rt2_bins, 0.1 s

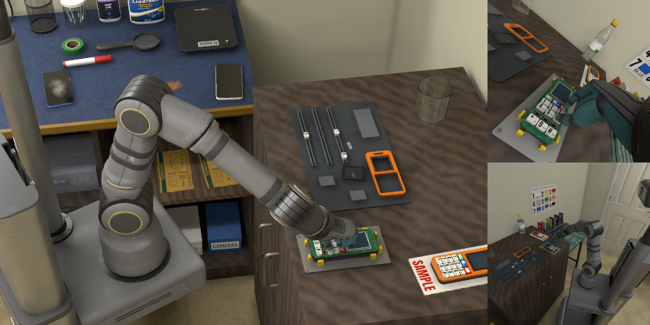R 391 -252 42, 7 16 -98, 90 -43 0, 5, tips 13 27 104, 13 52 106, 6 36 60. Base. Camera -300 -1044 1305, 37 61 -70, 85 -53 -1

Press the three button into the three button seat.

0 126 129 129 130 133 130 239 128 128 128 128 128 128 127 128 129 128 128 128
